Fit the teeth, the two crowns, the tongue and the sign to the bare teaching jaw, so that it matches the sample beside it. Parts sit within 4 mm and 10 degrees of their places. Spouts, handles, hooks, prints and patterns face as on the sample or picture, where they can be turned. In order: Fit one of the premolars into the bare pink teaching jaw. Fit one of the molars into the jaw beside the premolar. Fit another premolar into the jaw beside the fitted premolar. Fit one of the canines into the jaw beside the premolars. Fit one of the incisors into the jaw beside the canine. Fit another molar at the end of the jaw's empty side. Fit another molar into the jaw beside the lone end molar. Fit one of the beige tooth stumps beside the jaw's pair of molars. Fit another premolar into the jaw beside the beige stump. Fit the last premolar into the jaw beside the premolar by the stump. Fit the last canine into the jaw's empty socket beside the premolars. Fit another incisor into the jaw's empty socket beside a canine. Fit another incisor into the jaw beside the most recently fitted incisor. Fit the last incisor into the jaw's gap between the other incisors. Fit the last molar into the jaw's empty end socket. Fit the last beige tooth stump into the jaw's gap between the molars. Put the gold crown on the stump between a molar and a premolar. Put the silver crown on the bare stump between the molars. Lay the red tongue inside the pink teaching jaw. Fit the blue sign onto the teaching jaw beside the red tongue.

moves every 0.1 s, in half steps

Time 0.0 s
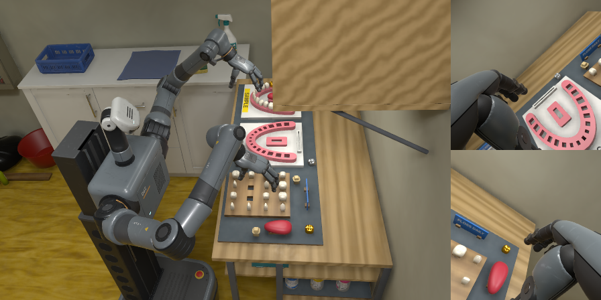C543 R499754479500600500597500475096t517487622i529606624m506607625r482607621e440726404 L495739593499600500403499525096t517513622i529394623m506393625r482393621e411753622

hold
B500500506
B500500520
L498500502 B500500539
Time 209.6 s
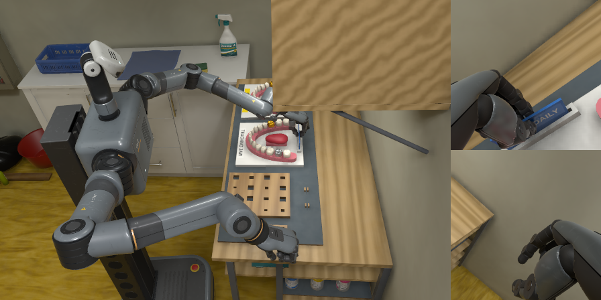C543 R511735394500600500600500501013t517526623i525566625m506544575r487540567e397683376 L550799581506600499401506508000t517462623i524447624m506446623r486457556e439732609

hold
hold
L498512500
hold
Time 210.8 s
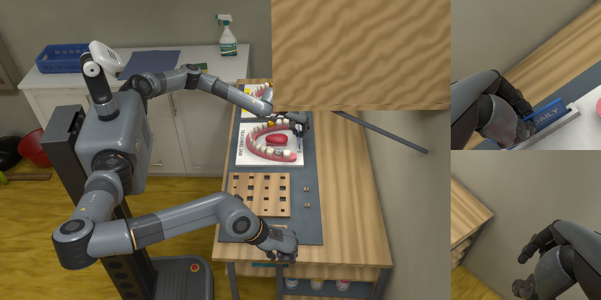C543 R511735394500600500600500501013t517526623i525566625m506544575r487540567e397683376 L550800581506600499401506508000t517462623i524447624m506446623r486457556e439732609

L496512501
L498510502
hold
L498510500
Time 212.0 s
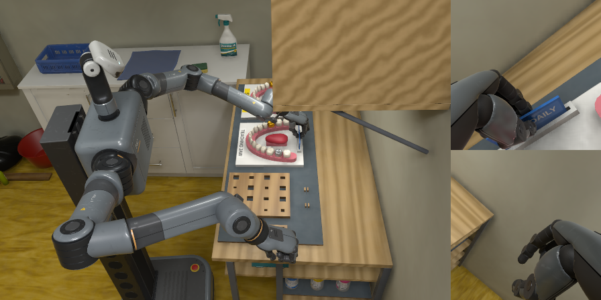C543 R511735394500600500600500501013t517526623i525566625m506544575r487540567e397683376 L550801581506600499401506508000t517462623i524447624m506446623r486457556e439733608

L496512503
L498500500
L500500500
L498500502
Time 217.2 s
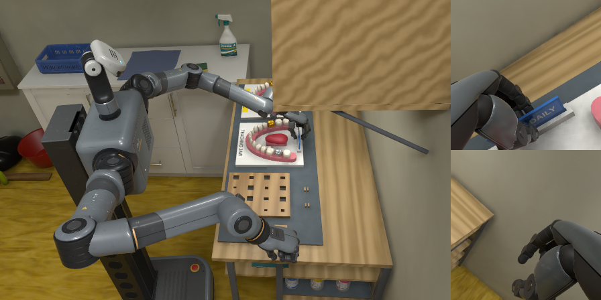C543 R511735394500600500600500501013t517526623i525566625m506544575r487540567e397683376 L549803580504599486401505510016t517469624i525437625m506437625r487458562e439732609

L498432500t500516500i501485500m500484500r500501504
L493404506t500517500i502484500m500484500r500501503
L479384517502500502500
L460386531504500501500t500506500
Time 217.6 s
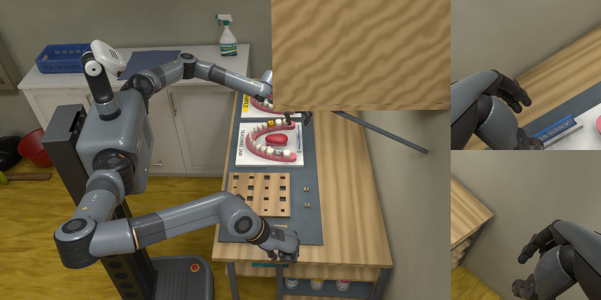C543 R511735394500600500600500501013t517526623i525566625m506544575r487540567e397683376 L547780583504599488401505510053t517488624i527419625m506419625r487460566e435723615

L431412551504500501500m500498500r500500501
L409448570507500503500e416422548
L397478581509500504500
L393496584507500505500
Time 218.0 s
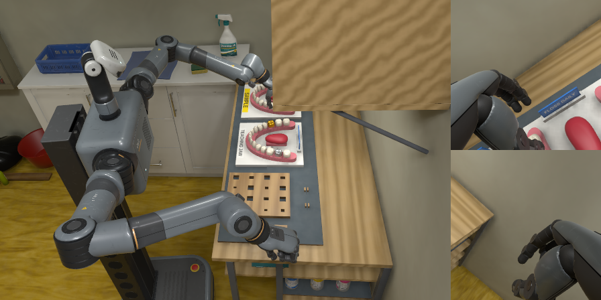C543 R511735395500600500600500501013t517526623i525566625m506544575r487540567e398683376 L527770599503600494401503510055t517489624i527418625m506418625r487460567e418706625

L396502579507500505500
L405502573507500505500
L423502559507500503500
L442502545505500503500
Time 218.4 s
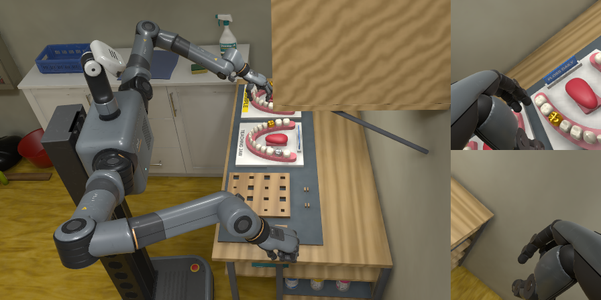C543 R511735394500600500600500501013t517526623i525566625m506544575r487540567e398683376 L508770613501600499400502510055t517489624i527418625m506418625r487460567e401689625

L461502531
L479502519502500502500
L491502508
L496502503
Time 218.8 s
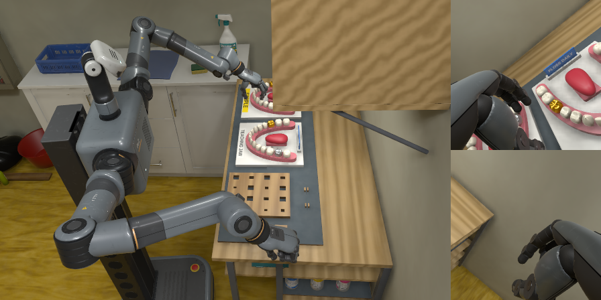C543 R511735394500600500600500501013t517526623i525566625m506544575r487540567e397683376 L504770617501600500400501510055t517489624i527418625m506418625r487460567e398684623

R500500500
hold
hold
hold
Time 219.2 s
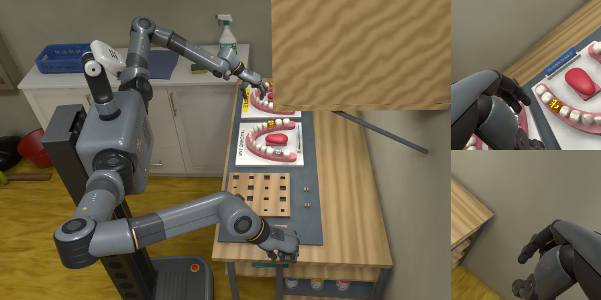C543 R511735394500600500600500501013t517526623i525566625m506544575r487540567e397683376 L503770617500600500400500510055t517489624i527418625m506418625r487460567e398684623

hold
hold
hold
hold
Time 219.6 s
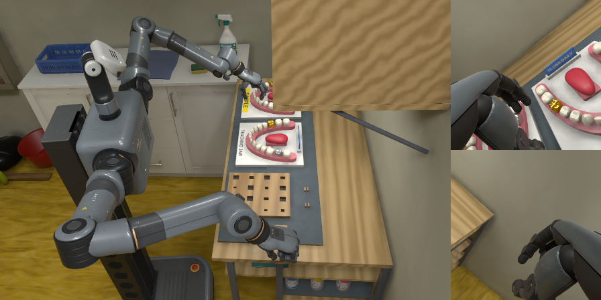C543 R511735394500600500600500501013t517526623i525566625m506544575r487540567e397683376 L503770617500600500400500510055t517489624i527418625m506418625r487460567e398684623

done
